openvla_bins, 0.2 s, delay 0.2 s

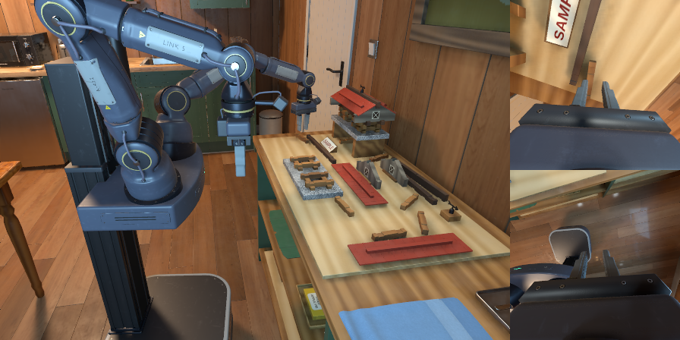R -31 -7 753, 2 90 45, 2 45 -90, 29. L 222 -198 1585, 1 90 44, -89 21 -41, 26. Base. Camera 610, -1 -90 -44

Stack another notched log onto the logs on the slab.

128 128 128 128 128 128 67 128 130 130 128 129 129 61 128 128 128
